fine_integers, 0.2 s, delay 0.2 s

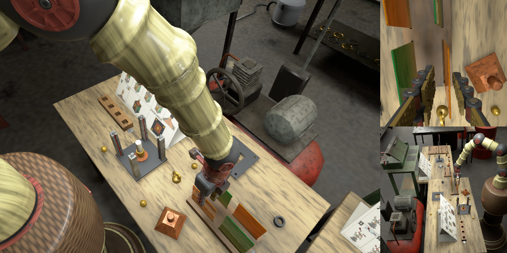R 415 -328 141, 0 1 -100, -98 19 0, 28. Camera 139 -424 863, 51 34 -79, 61 -79 6
41531,-32821,14075,-19982,24191,131,2783

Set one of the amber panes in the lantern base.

41558,-32799,14072,-19985,24192,126,0
